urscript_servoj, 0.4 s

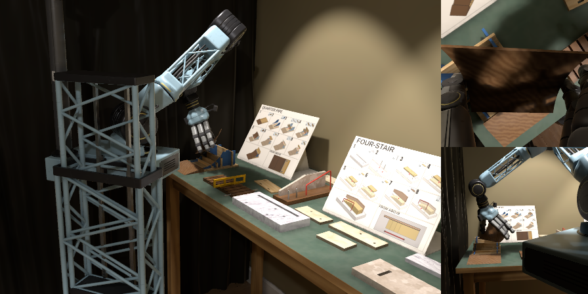R joints 38 49 62 116 -75 72 -130, 654 -28 975, 8 -42 -90, -97 -26 4, 152, tips 0 -92 176, 30 108 170, 0 90 178, -30 107 170. Torso joints 536. Camera -1328 -897 1505, 90 37 -25, 38 -92 1
servoj([0.6571, 0.8567, 1.0817, 2.0283, -1.3142, 1.2592, -2.2759])
rq_move(0)
set_thumb([0.000, -0.092, 0.176])
set_index([0.030, 0.108, 0.170])
set_middle([0.000, 0.090, 0.178])
set_ring([-0.030, 0.107, 0.170])
set_torso([0.536])

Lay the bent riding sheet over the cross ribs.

servoj([0.7668, 0.9127, 1.1925, 2.0433, -1.3866, 1.1114, -2.7299])
rq_move(14)
set_thumb([0.000, -0.088, 0.178])
set_index([0.030, 0.107, 0.170])
set_middle([0.000, 0.085, 0.180])
